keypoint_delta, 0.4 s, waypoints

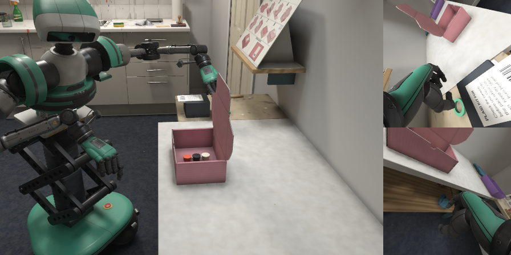R -257 605 897, 8 100 -4, 91 -9 -41, 32, tips 15 15 125, 15 79 125, 7 44 74, -10 40 66, -21 39 59. L 100 518 1390, 31 95 2, -17 3 99, 16, tips 17 -24 106, 17 -68 108, 6 -44 74, -10 -40 66, -21 -39 59. Base. Camera 1415, 0 43 90, 100 -1 0

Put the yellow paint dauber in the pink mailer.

R500500500496500502504500498t500499500i500500500m500500500r500500500l500500500 L558535623512493516515495508t500501500i500499500m500500500r500500500l500500500 B500500500
